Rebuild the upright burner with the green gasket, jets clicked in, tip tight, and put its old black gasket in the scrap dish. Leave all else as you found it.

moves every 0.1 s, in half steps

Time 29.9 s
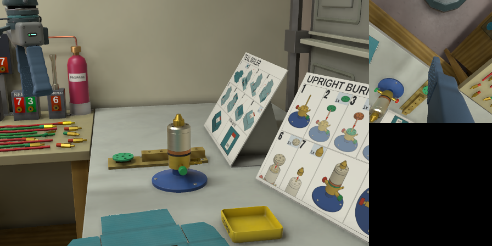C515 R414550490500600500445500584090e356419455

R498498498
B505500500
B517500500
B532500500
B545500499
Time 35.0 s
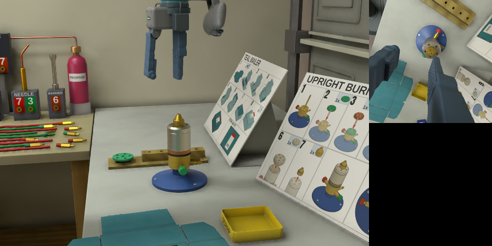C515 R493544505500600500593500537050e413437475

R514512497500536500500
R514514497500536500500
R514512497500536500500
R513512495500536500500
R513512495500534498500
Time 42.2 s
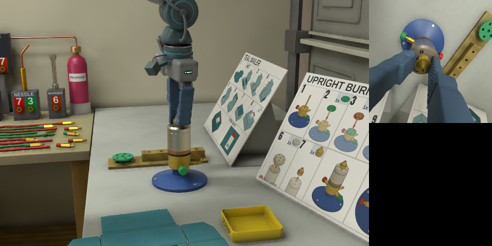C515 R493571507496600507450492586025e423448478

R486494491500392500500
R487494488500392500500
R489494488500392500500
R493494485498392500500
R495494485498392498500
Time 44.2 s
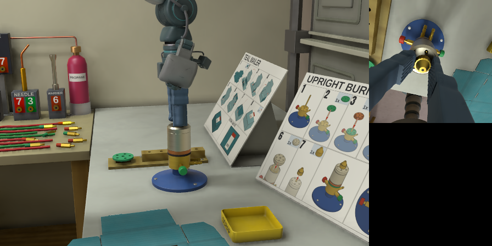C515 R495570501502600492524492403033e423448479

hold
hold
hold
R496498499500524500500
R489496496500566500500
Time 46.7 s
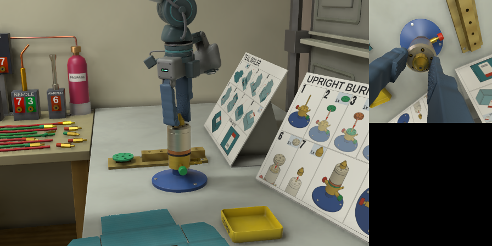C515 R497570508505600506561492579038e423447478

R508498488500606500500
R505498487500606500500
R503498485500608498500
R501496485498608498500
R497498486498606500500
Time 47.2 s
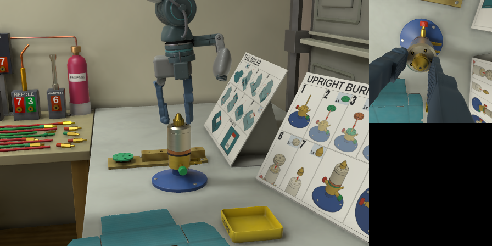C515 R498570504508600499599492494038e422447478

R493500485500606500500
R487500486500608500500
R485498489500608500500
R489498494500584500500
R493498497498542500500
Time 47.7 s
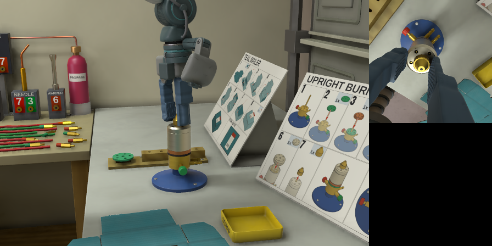C515 R496570501505600494560492420038e422447479

hold
R498498500500500500500
hold
hold
R496496499500500500462
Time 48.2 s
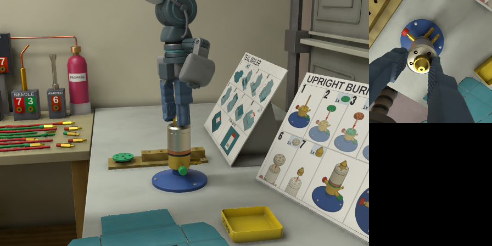C515 R496570501504600493559492420038e423448479

hold
R498496500
hold
hold
hold
R502496500500476498500
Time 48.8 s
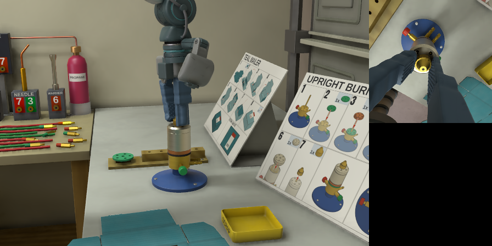C515 R496570501504600493559492420024e422447479

R507496505500434498500
R508496509500404500500
R508496510500394500500
R505496513500392500500
R503496514502392500500
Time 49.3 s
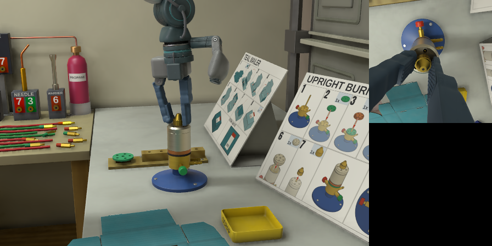C515 R497570503507600498599492486024e422447479

R499496515502392500500
R497496515500392500500
R493496514500392500500
R491496514502392500500
R488496513502392500500
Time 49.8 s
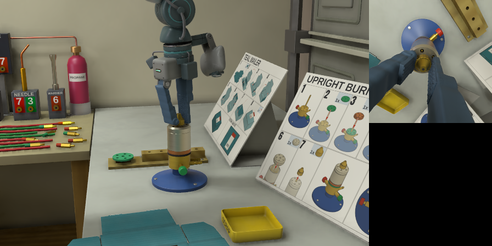C515 R497570506505600505567492574024e422447478

R486496509500394500500
R483498508500394500500
R483498506500392500500
R482498502500392500500
R482498500500392500500
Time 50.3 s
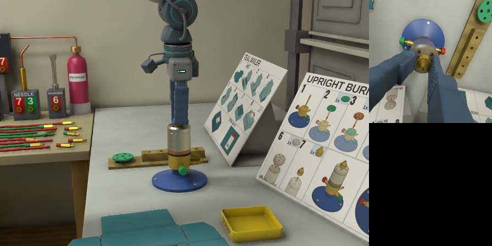C515 R494570508498600507475492597024e423447478

R483498495500394500500
R482498494500394500500
R484498491500392500500
R485498489498392500500
R489498486498392500500
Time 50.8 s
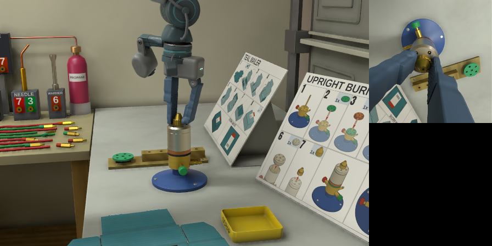C515 R491570506493600503406492533024e424448478

R491498486498394500500
R495498485498394500500
R497498484498392500500
R501498485498392500500
R503498485498394500500
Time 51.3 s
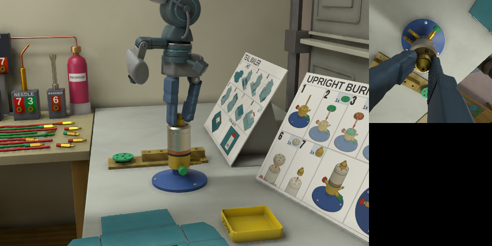C515 R491570503493600496420492440024e424449479

R505498487498394498500
R508498490500392498500
R510498492500392498500
R511498494500392498500
R509498496500416498500
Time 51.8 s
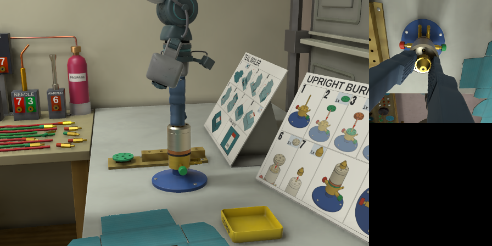C515 R494570501500600492506492400024e423448479

R505498497500458498500
hold
hold
R499498496500502500514
hold
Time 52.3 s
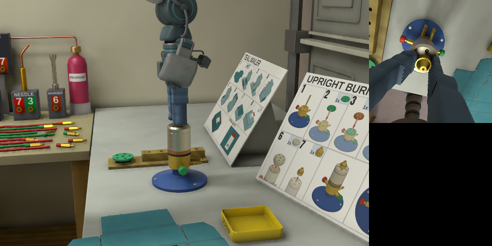C515 R495570501501600492524492403024e423448479

hold
hold
hold
R498498500500500498500
R496496501500506498500
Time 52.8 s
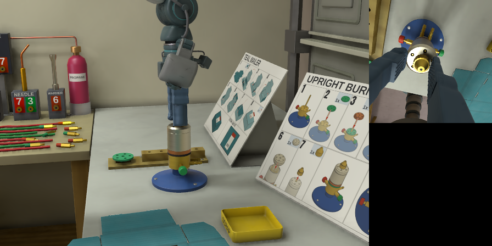C515 R495570500502600492524492403038e423448479

R491494498500544500500
R487494495500584500500
R483496497500604500500
R482496504500606500500
R483496508500606500500
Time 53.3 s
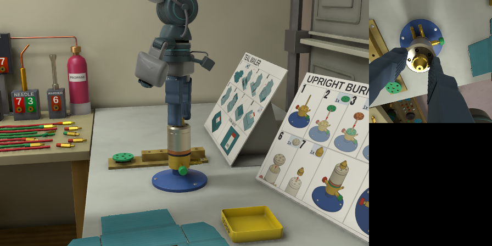C515 R492570500497600493456492410038e423448479

R486498509500608500500
R488498513500608500500
R491498514500606502500
R493498516502606502500
R495498517502608500500
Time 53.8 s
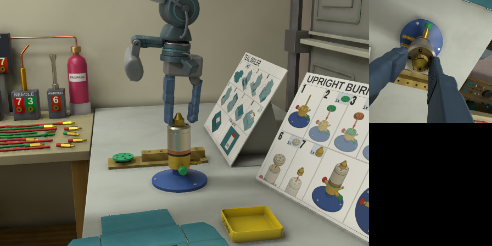C515 R490570504492600499401492487038e423448478

R497496517500608500500
R501496516500606500500
R507498513500606500500
R509498512500606500500
R510496510500606500500
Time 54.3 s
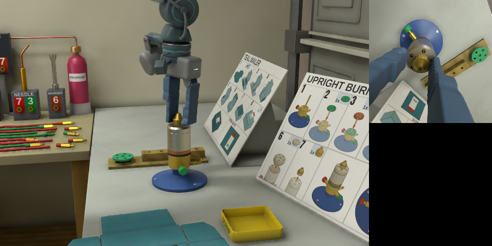C515 R491570508494600505434492575038e423448478

R512496508502608498500
R511498504502608498500
R513498501500606500500
R514498497500606500500
R513498495500606500500
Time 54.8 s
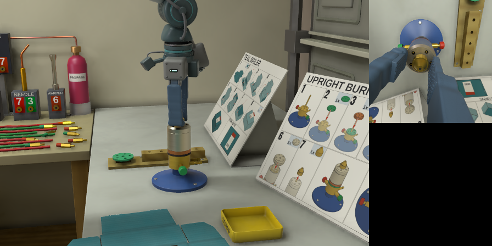C515 R495570508502600507526492596038e423447478

R510496492500608498500
R510496490500608498500
R506496489500608500500
R505498487500606500500
R501498485500606500500
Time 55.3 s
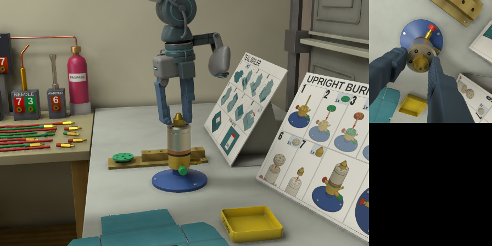C515 R498570506507600503594492532038e422447478

R499498484500608500500
R495498485498608498500
R491498488498606498500
R486500491500606500500
R486498491500600500500
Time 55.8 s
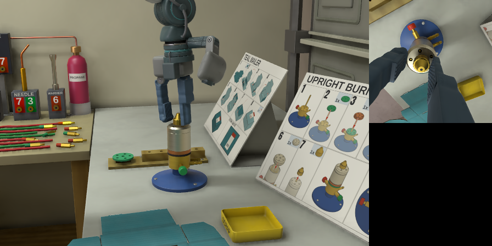C515 R497570502506600495579492440038e422447479

R491498494500564500500
R496498499500524500500
hold
hold
R498496500500500500462
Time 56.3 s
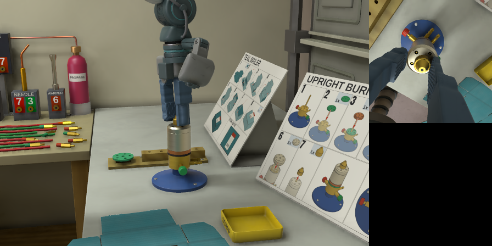C515 R496570501505600494559492420038e422447479

hold
hold
hold
R498498498
hold
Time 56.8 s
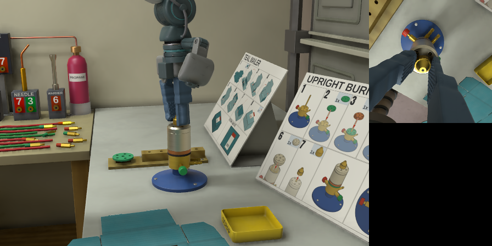C515 R496570502505600493559492419025e422447479

R498498498500492500500
R502498502500456500500
R505496505500418500500
R506496509500396500500
R504496511500392500500
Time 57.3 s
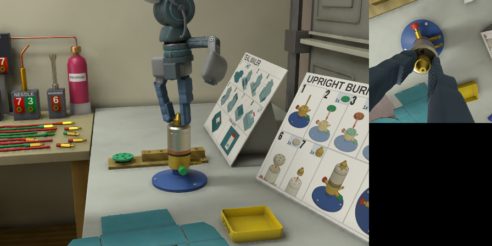C515 R497570503507600497594492467025e422447479

R501496512500392500500
R499496513500392500500
R497496513500392500500
R494496511500392500500
R492496512500392500500
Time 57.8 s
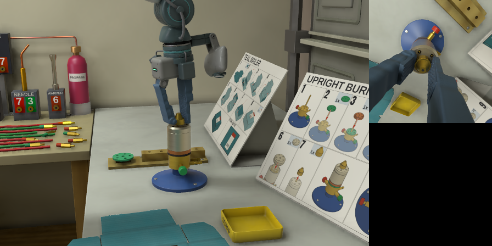C515 R497570506506600504580492560025e422446478

R490494510500394500500
R490494508500394500500
R487494507500392500500
R487494505500392500500
R486494501500392500500
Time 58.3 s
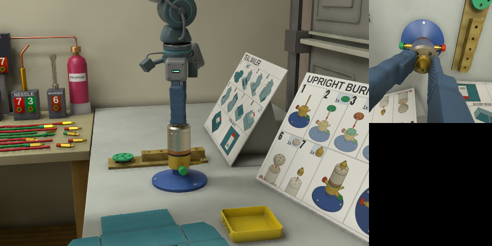C515 R494570508500600508495492600025e423447477

R485494499500392500500
R485494497500392500500
R487494495500394500500
R488492492498394500500
R490492492498392500500
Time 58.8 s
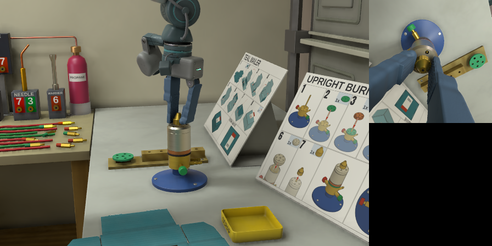C515 R491570506493600504414492551025e424448478

R492492490500392500500
R494492489500392498500
R496492489500392498500
R498492488500394500500
R499492488500394500500
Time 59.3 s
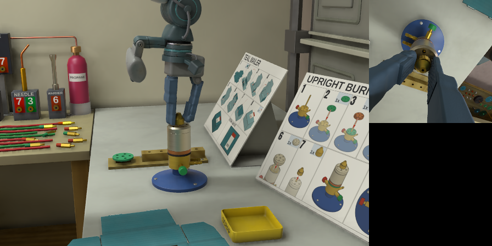C515 R491570503492600497410492457025e424449479

R502490489500392498500
R504490491500392498500
R507490492500394500500
R507490494500392498500
R509490496500392498500
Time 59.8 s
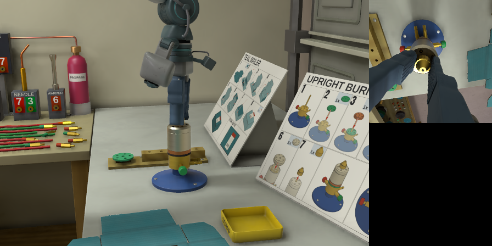C515 R494570501499600492486492401025e423448479

R508490498500400500500
R504490499500436500500
hold
hold
hold
R498490498500500500513
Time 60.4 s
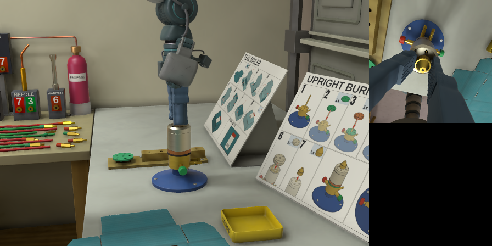C515 R495570501502600492524492403025e422447479

hold
hold
hold
R495500497500524500500
R489496494500566500500
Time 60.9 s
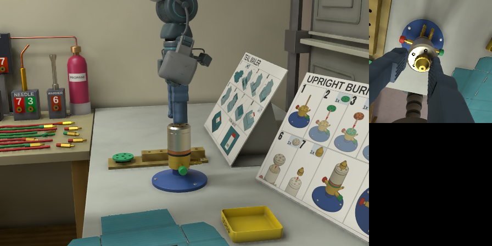C515 R495569501501600492523492403038e422447479

R483494495500596500500
R482496502500606500500
R483498506500608500500
R486498509500608500500
R486498511500608500500
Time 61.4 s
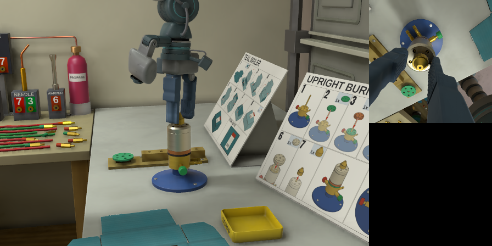C515 R491569501494600494432492427038e423447479

R488498513500606500500
R491498514500606500500
R495498515500606500500
R497498517502608500500
R501498516502608500500
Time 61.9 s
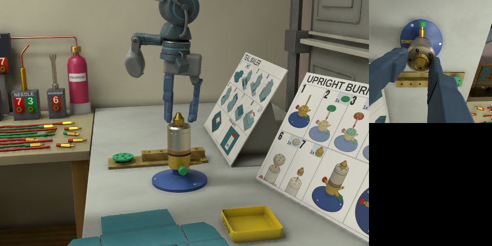C515 R490569505492600501402492516038e423448478

R503498514500606500500
R507498513500606500500
R509498512500606500500
R510496510500608500500
R511496506500608498500
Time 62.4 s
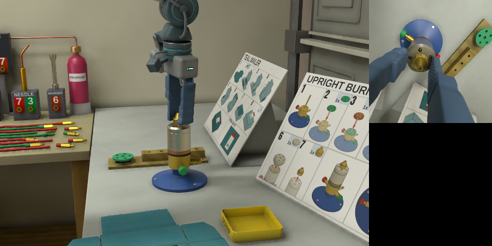C515 R492569508496600507459492591038e423447478

R513498501500606498500
R514498499502606498500
R514498497502608500500
R511498494500608500500
R510498492500606500500
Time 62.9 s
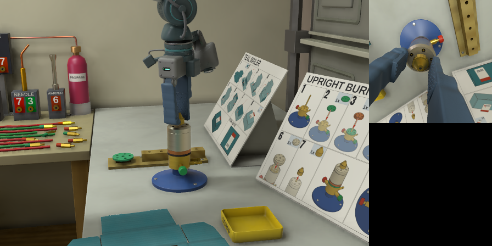C515 R496569508504600507553492584038e422447478

R508498490500606498500
R505498487500608498500
R503498485500608500500
R501498484500606500500
R497498484498606500500
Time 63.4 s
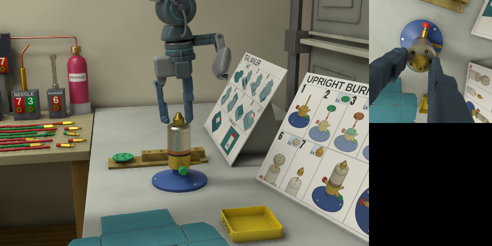C515 R498569504508600501600492503038e422447478

R493500487498608500500
R489500488500608500500
R486500491500606500500
R488498492500584500500
R493498497498542500500
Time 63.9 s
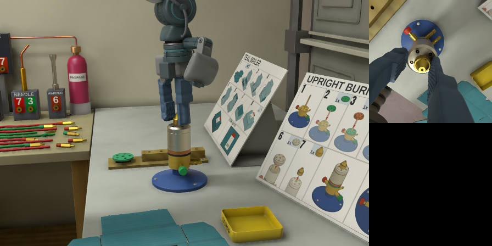C515 R496570502505600494563492422038e422447479

hold
R498498500500500500500
hold
hold
R496496501500500498462
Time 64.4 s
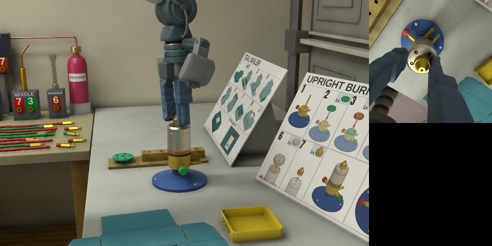C515 R496570501504600494559492419038e422447479

hold
hold
hold
R498498498
hold
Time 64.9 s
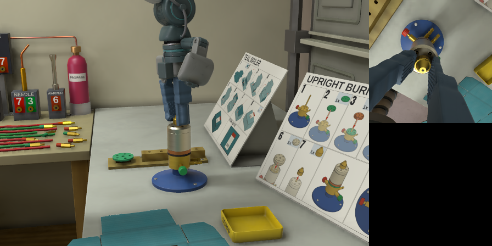C515 R496570502505600493559491419025e422447479

R500498500500476502500
R503496505500434502500
R506496509500404502500
R504496511502394500500
R502496512502394500500
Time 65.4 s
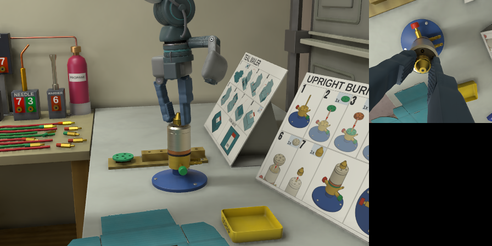C515 R497570503508600497594492467025e422447479

R499496513500394500500
R497494513500392500500
R495494513500392500500
R492494512500392500500
R490494510500392500500
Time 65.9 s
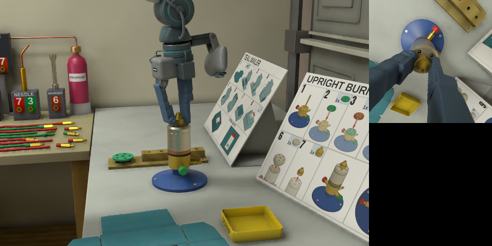C515 R497570506507600505580492560025e422446478

R488494509500392500500
R485494507500394500500
R485492505500394500500
R484492503498392500500
R484492499498392500500
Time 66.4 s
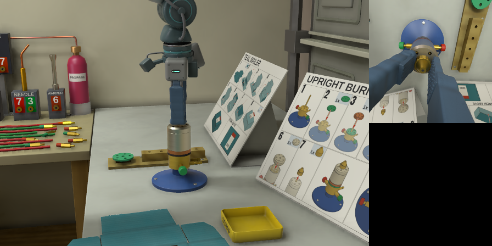C515 R494570508500600508495492600025e423447477

R483492497500392500500
R485492495500392500500
R486492493498394500500
R488490490498394500500
R490490490500392498500
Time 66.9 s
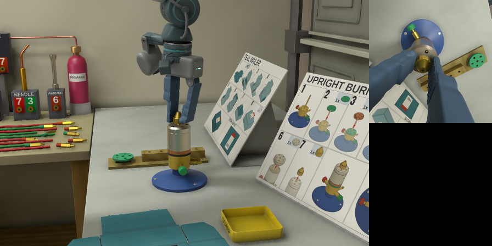C515 R491569506493600504414492551025e423448478

R493496487500392500500
R497498486500394500500
R499498488498394500500
R499496488498394500500
R502496489498394500500
